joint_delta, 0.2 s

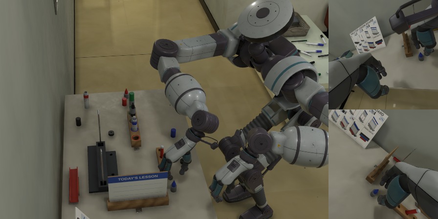R joints 133 -4 -96 88 -119 89 -81, 712 308 90, 0 0 -100, 100 -8 0, 32, tips 21 32 153, 33 84 154, 9 85 154. L joints 91 96 -49 125 70 -66 48, 609 502 131, 0 0 -100, -98 -22 0, 31, tips 21 -33 153, 34 -84 155, 9 -84 154. Torso joints 288. Base. Camera 1306 1384 1384, -35 -70 -62, -91 41 4

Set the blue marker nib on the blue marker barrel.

R482495507489484504492499t500500500i500500500m500500500 L497499497499497503501501t500500500i500500500m500500500 T503 B500500500
